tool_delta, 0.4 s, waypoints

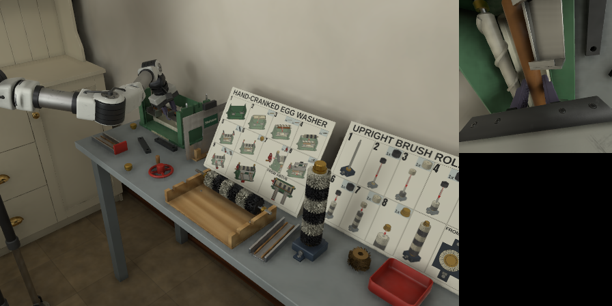R -243 671 1513, 25 94 24, -67 34 -66, 27. Base. Camera 1529, 0 49 87, 100 0 0

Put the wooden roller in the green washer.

R500500500501500499510 B500501500
